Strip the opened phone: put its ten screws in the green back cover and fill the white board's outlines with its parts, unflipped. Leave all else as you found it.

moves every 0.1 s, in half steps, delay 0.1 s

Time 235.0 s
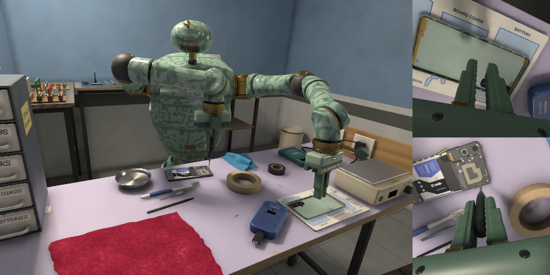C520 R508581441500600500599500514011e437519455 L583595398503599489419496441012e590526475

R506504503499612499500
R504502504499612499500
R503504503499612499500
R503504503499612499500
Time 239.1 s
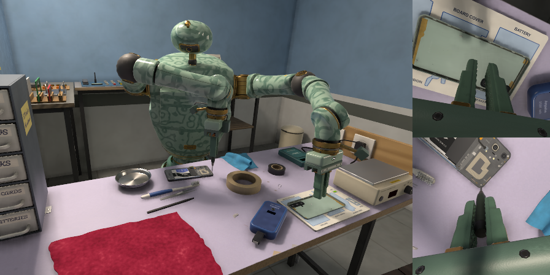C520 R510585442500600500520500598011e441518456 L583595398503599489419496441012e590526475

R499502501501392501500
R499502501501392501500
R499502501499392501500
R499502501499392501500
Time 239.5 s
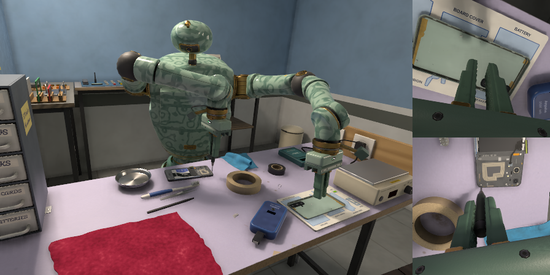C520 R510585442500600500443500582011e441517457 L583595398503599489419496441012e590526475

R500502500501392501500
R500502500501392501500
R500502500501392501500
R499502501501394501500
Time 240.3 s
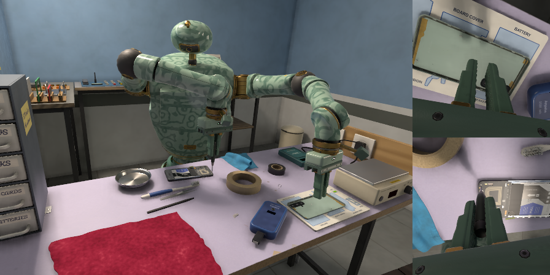C520 R510585442500600500419500442011e441515457 L583595398503599489419496441012e590526475

hold
hold
R500496503
R500492503500502500500
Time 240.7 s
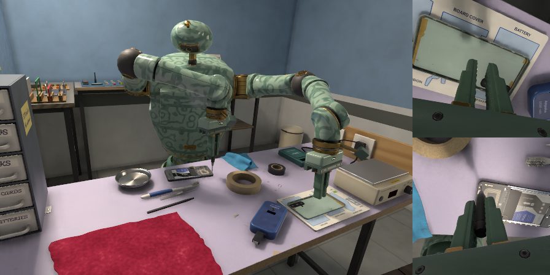C520 R510585442500600500425500434011e441515458 L583595398503599489419496441012e590526475

R499490501500512500500
R499490501500530500500
R499492501500566500500
R501494501499598499500
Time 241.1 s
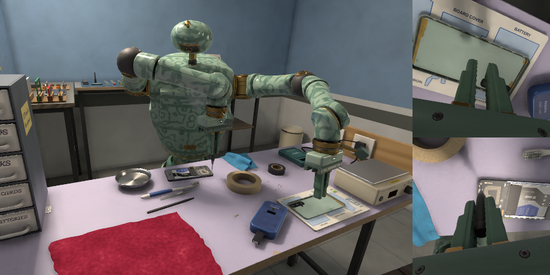C520 R510583442500600500415500448011e441514458 L583595398503599489419496441012e590526475

R501496501499612499500
R501498501499616499500
R500498500499616499500
R500498500499616499500
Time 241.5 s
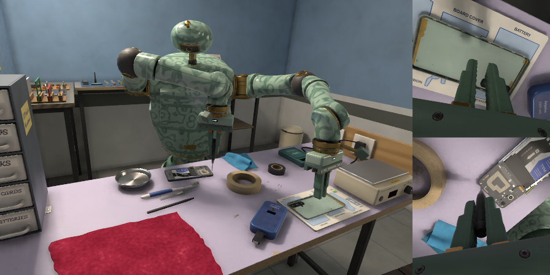C520 R510583442500600500404500529011e441515458 L583595398503599489419496441012e590526475

R500500500499614499500e496512496
R499500501499614499500
R499500501499616499500
R500498500499616499500
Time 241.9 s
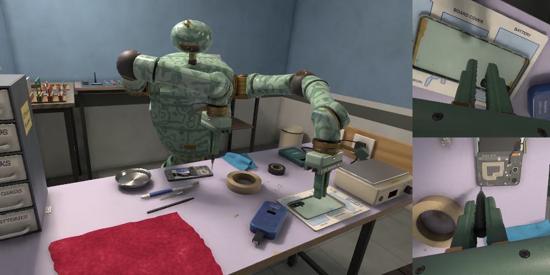C520 R510583442500600500461500592011e441516457 L583595398503599489419496441012e590526475

R500498500499616499500
R500498500499616499500
R499500501499616499500
R499500501499616499500
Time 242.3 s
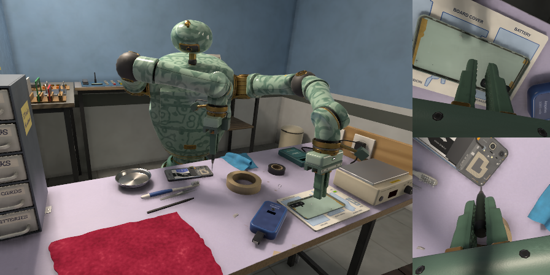C520 R510583441500600500546500589011e440518457 L583595398503599489419496441012e590526475

R499498501499614499500
R499498501499616499500
R499498501499616499500
R499500501499614499500
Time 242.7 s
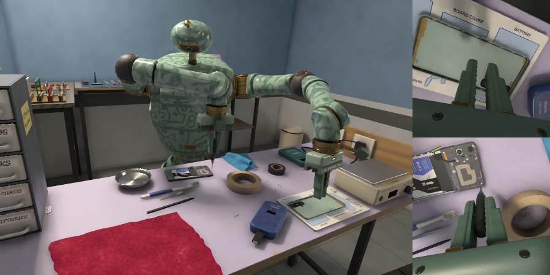C520 R510583441500600500598500522011e440519456 L583595398503599489419496441012e590526475

R499500501499616499500
R499498501499616499500
R500498503499614499500
R500500503499614499500
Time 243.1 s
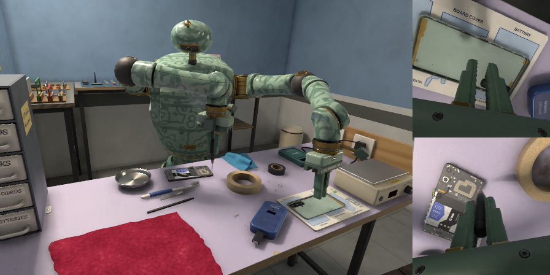C520 R510583441500600500579500439011e439521455 L583595398503599489419496441012e590526475

R500498503500616497500
R499498501500616497500
R500500503499614499500
R500500503500606500500
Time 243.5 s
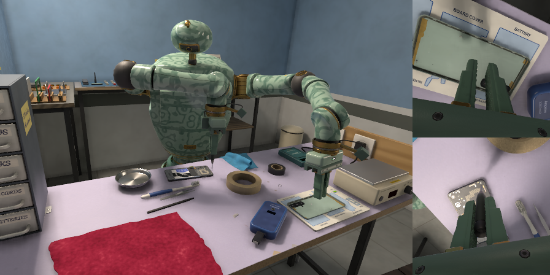C520 R509583442500600500504500400011e439524455 L583595398503599489419496441012e590526475

R500498503500566500500
R499498501500524500500
hold
hold
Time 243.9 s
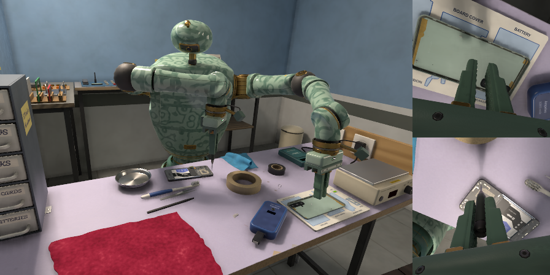C520 R509583442499600500464500407011e439526454 L583595398503599489419496441012e590526475

R501504501
R501510501
R501510501499500499500
R501506501
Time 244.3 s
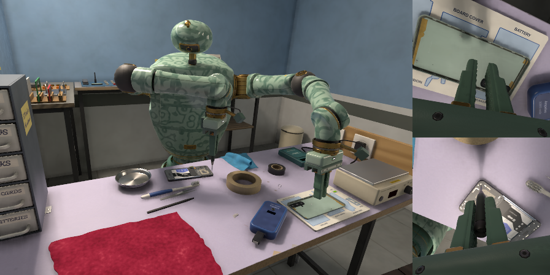C520 R510585442499600500464500407011e439526454 L583595398503599489419496441012e590526475

hold
hold
hold
R499502501500484500500
R499502501500464500500
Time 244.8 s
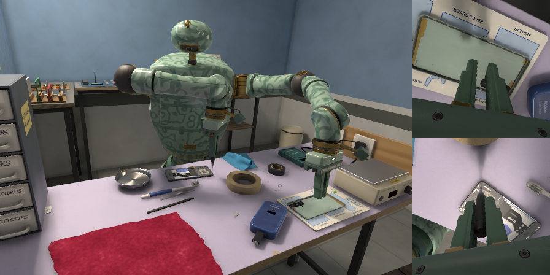C520 R510585442500600500464499407011e439527454 L583595398503599489419496441012e590526475

R500502500501444501500
R500502500501426501500
R500502500501410501500
R499502501501398501500
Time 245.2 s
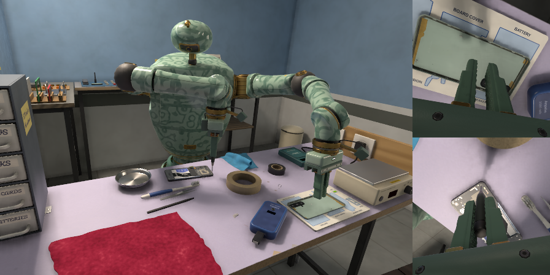C520 R510585442500600500503500400011e439525454 L583595398503599489419496441012e590526475

R499502501501390501500
R500502500501390501500
R501502501500390503500
R500502503499390501500
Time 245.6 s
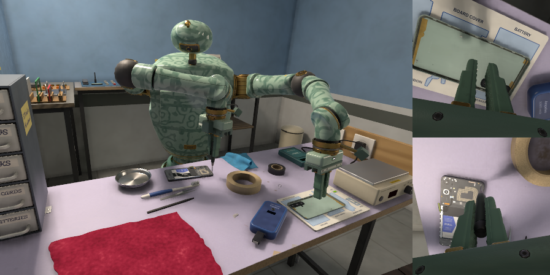C520 R510585441500600500573500432011e440523455 L583595398503599489419496441012e590526475

R499502501500390500500
R500502500501390501500
R500502500501390501500
R500502500501390501500
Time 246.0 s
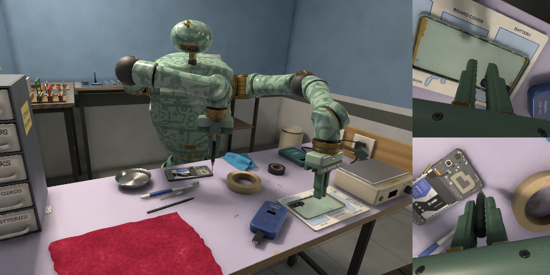C520 R510585442500600500600500508011e440520456 L583595398503599489419496441012e590526475

R499502501501390501500
R500502503500390503500
R500502503500390503500
R499502501501390501500
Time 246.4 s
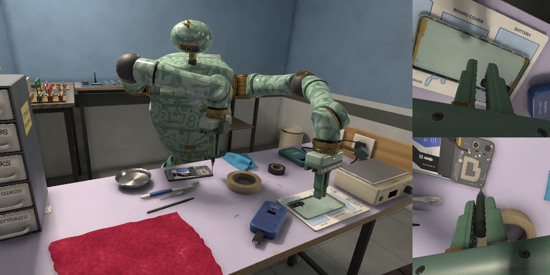C520 R510585442500600500562500579011e441518456 L583595398503599489419496441012e590526475

R499502501501390501500
R499502501501390501500
R499502501501390501500
R499502501501390501500
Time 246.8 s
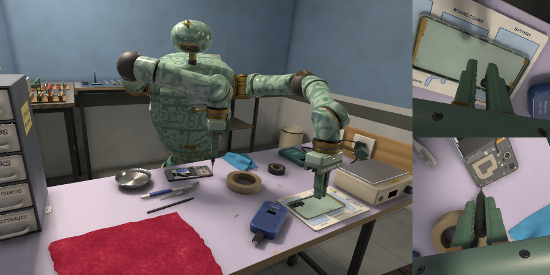C520 R510585442500600500484500599011e441517457 L583595398503599489419496441012e590526475

R499502501501390501500
R500502503500388503500
R500502503500390503500
R499502501501390501500
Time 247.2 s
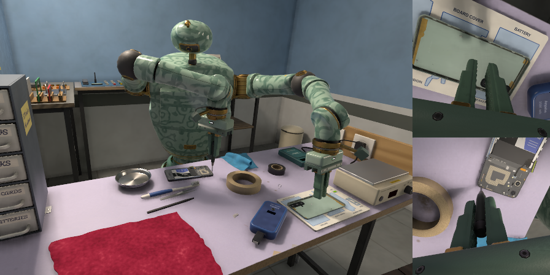C520 R510585442500600500417500555011e441516457 L583595398503599489419496441012e590526475

R499502501503390500500
R500502500501390501500
R500502500501390501500
R500502500501398501500
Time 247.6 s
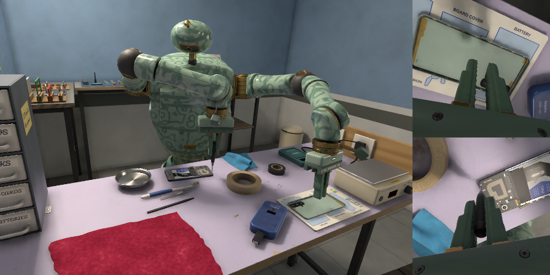C520 R510585442500600500403500476011e442515458 L583595398503599489419496441012e590526475

R499502501500436500500
R499502501500476500500
hold
hold
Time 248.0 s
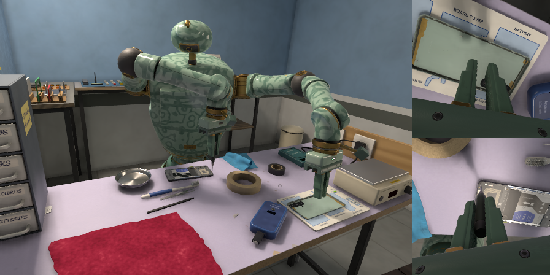C520 R510585442500600500426500433011e442515458 L583595398503599489419496441012e590526475

R499496501
R499492501500502500500
R500490503499514499500
R500490503499530499500
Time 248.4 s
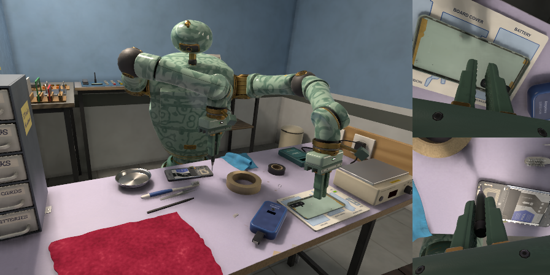C520 R510584442500600500425500433011e442514458 L583595398503599489419496441012e590526475

R500492500500566500500
R500494500500598497500
R501496501500612497500
R500498503499616499500
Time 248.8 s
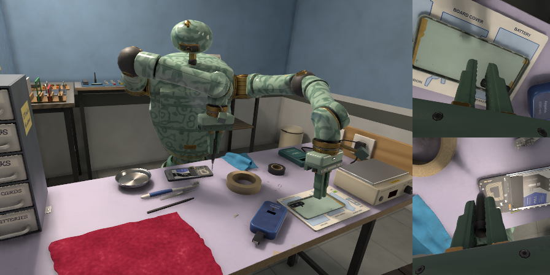C520 R510583442500600500403500474011e441514458 L583595398503599489419496441012e590526475

R500500503499616499500
R500500500499614499500
R500498500499616499500
R500498500499616499500
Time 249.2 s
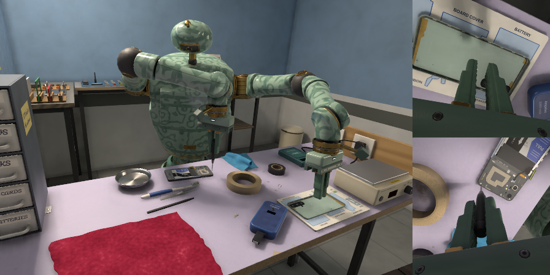C520 R510583442500600500418500558011e441514458 L583595398503599489419496441012e590526475

R500498500499616499500
R500500500499616499500e496512496
R500500503499616499500
R499500501499614499500
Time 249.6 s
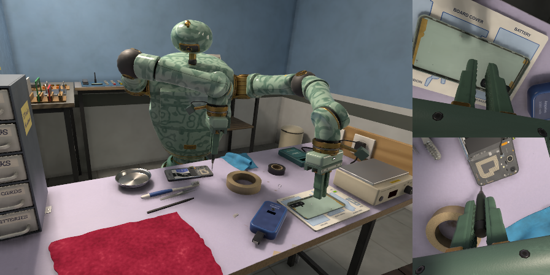C520 R510583442500600500493500600011e441516457 L583595398503599489419496441012e590526475

R500498500499614499500
R500498500499616499500
R499498501499616499500
R499498501499616499500
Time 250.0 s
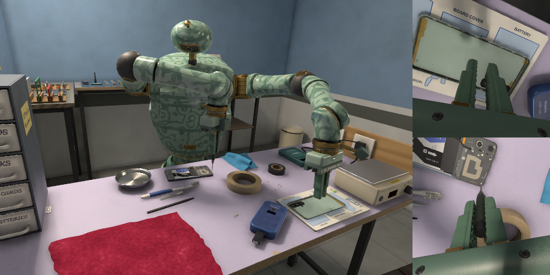C520 R510583442500600500572500570011e441518457 L583595398503599489419496441012e590526475

R499500501499616499500
R499500501499616499500
R499498501499614499500
R499498501499614499500
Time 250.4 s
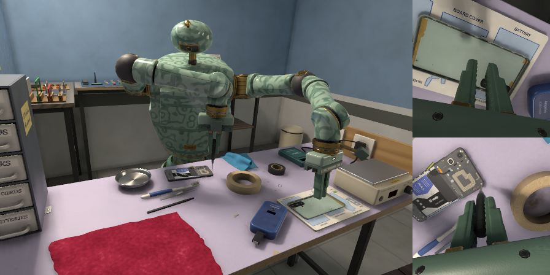C520 R510583442500600500599500489011e440519456 L583595398503599489419496441012e590526475

R499498501499616499500
R499498501499616499500
R500500503500616497500
R500500503500616497500
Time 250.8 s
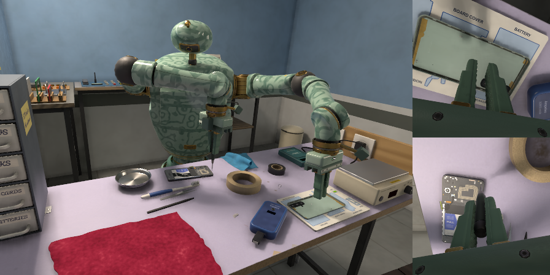C520 R510583442500600500555500417011e439521455 L583595398503599489419496441012e590526475

R500498503499616499500
R500498503500608500500
R500500503500566500500
R499500501500522500500
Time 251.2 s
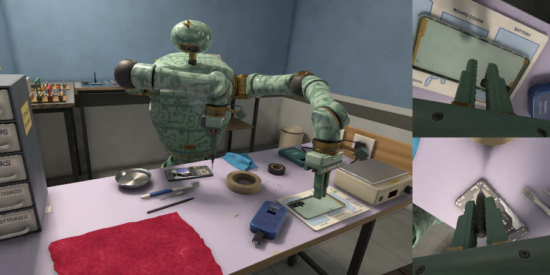C520 R510583442500600500473500404011e439524455 L583595398503599489419496441012e590526475

R499498501500504500500
hold
hold
R501504501
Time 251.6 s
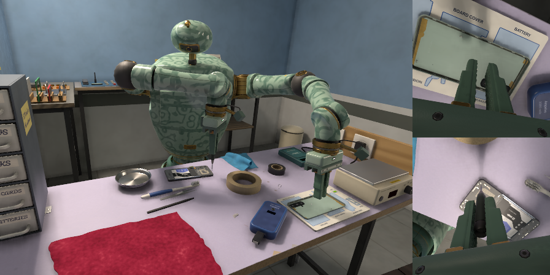C520 R510583442500600500464500407011e439524455 L583595398503599489419496441012e590526475

R501510501
R500510503
R500506503
hold
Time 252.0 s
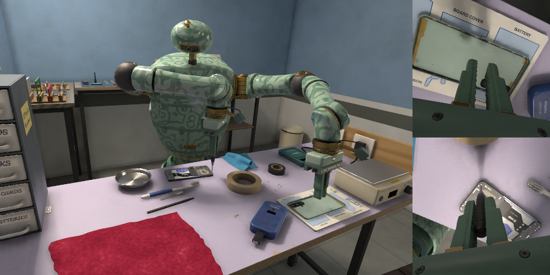C520 R510585442500600500464500407011e439525454 L583595398503599489419496441012e590526475

hold
hold
R500498500
R500496500
hold
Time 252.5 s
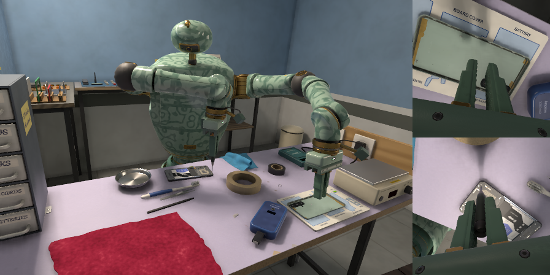C520 R510585442500600500464500407011e439525454 L583595398503599489419496441012e590526475

hold
R499500501
R499502501
R500502500
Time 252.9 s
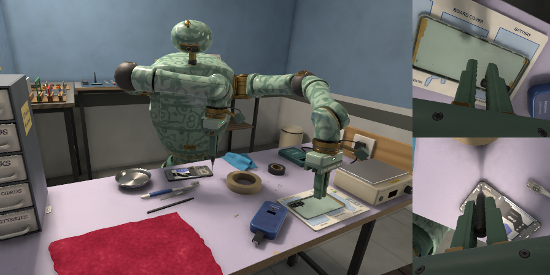C520 R510585442500600500464500407011e439525454 L583595398503599489419496441012e590526475

hold
hold
R499502501499484499500
R500502500500464500500
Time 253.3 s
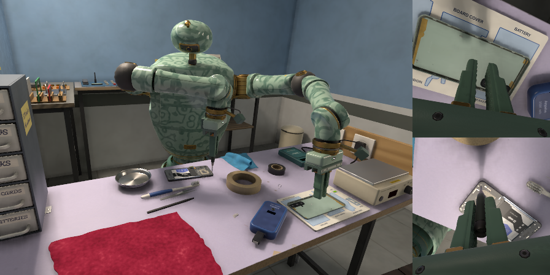C520 R510585442500600500464500407011e439525454 L583595398503599489419496441012e590526475

R500502500500444500500
R500502500500426500500
R500502500500410500500
R500502500500396503500
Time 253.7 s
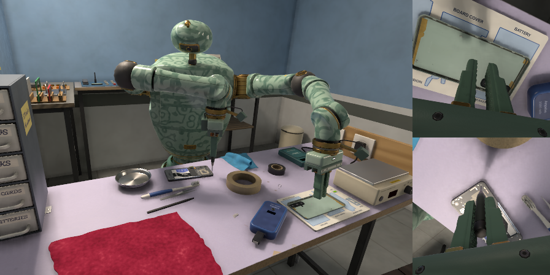C520 R510585442500600500503500400011e439524455 L583595398503599489419496441012e590526475

R501502501500390503500
R501502501501390501500
R500502500500390500500
R499502501500390500500
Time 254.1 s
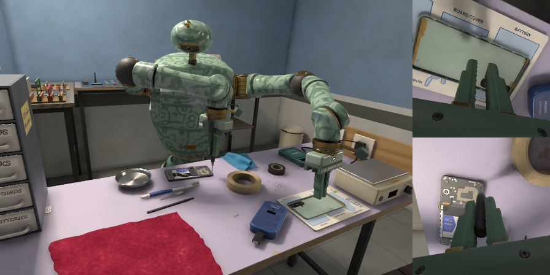C520 R510585441500600500574500432011e440521455 L583595398503599489419496441012e590526475

R501502501501390501500
R501502501501390501500
R501502501501390501500
R500502503501390501500
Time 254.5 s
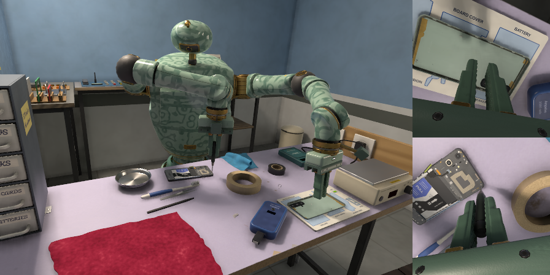C520 R510585441500600500600500508011e441519456 L583595398503599489419496441012e590526475

R500502503501390501500
R500502503501390501500
R500502503501390501500
R500502503501390501500
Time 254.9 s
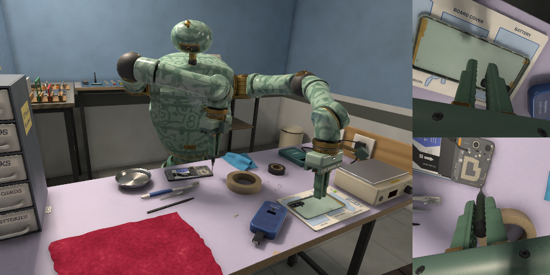C520 R510585442500600500562500579011e441518457 L583595398503599489419496441012e590526475

R499502501501390501500
R499502501501390501500
R499502501501390501500
R500502503501390501500
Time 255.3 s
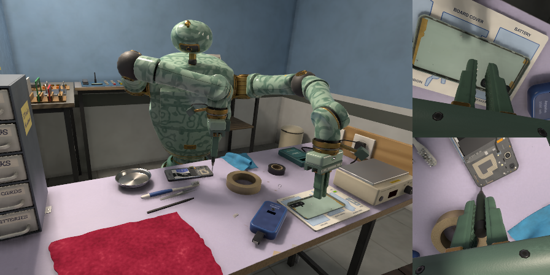C520 R510585442500600500484500599011e441517457 L583595398503599489419496441012e590526475

R499502501500390503500
R499502501501390501500
R499502501501390501500
R499502501501390501500
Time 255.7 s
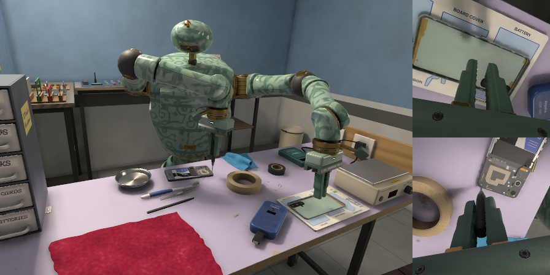C520 R510585442500600500417500555011e441516457 L583595398503599489419496441012e590526475

R499502501501390501500
R499502501500390500500
R499502501500390500500
R500502500501396501500
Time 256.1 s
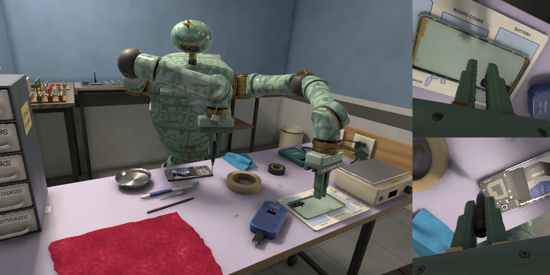C520 R510585442500600500403500476011e441515458 L583595398503599489419496441012e590526475

R500502500500434503500
hold
hold
hold
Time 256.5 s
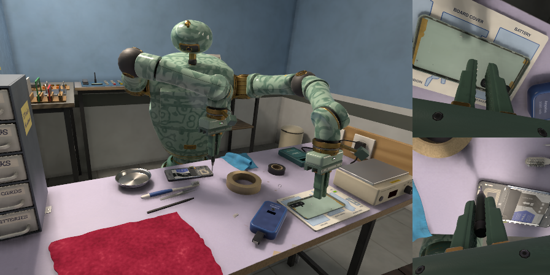C520 R510585442499600500426499433011e442514458 L583595398503599489419496441012e590526475

R499496501
R499492501500502500500
R499490501500512500500
R501490501499530499500
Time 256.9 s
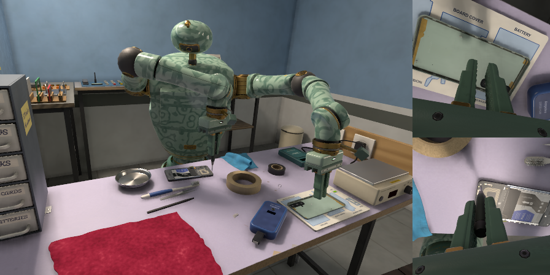C520 R510584442500600500425500434011e442514458 L583595398503599489419496441012e590526475

R501492501499566499500
R500494503500598497500
R500496503500612497500
R500498500499616499500
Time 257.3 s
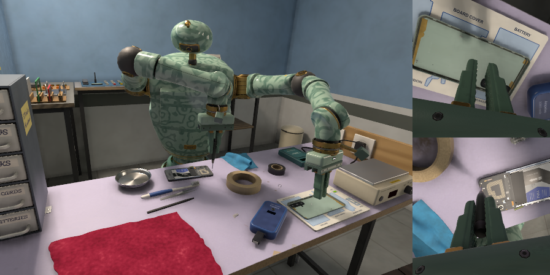C520 R510583442500600500401500485011e441514458 L583595398503599489419496441012e590526475

R500500500499616499500
R501500501499616499500
R500498500499616499500
R500498500499616499500
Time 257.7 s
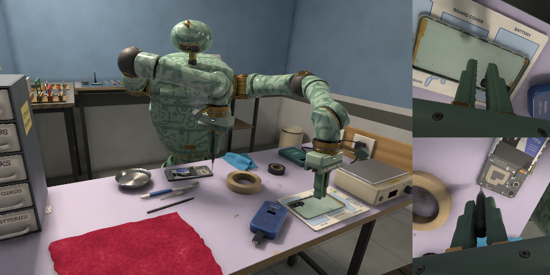C520 R510583442500600500425500566011e441514458 L583595398503599489419496441012e590526475

R500498500499614499500
R499500501499614499500
R499500501499616499500
R499498501499616499500
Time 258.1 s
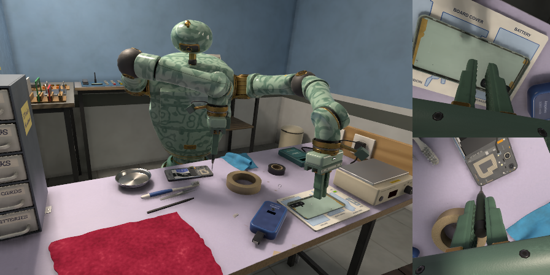C520 R510583442500600500503500600011e441515458 L583595398503599489419496441012e590526475

R500498500499616499500
R500498500499616499500
R499500501499614499500
R499500501499614499500
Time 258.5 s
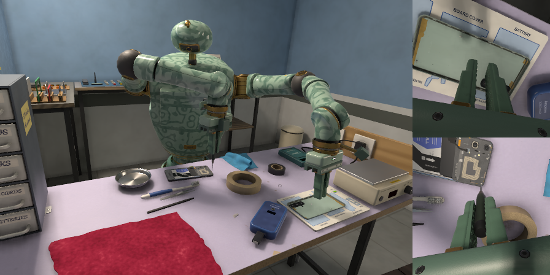C520 R510583441500600500579500561011e441516457 L583595398503599489419496441012e590526475

R499498501499616499500e496512496
R499498501499616499500
R499500501499616499500
R499498501499616499500
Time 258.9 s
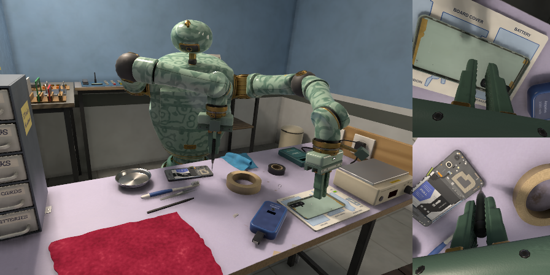C520 R510583441500600500598500479011e440518456 L583595398503599489419496441012e590526475

R500498503499616499500
R500500503499616499500
R500500503499616499500
R499498501499616499500
